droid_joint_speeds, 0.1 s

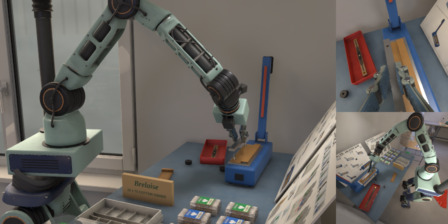R joints 10 35 2 101 59 53 59, 587 117 130, 22 67 -71, 95 -30 0, 17. Torso joints 363. Base. Camera 512 -1081 463, -13 97 -20, 99 13 -1

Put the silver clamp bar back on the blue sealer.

[-0.05, 0.05, 0.02, -0.03, 0.03, -0.06, 0.01, 0.94, -0.001, 0.000, 0.000, 0.00]
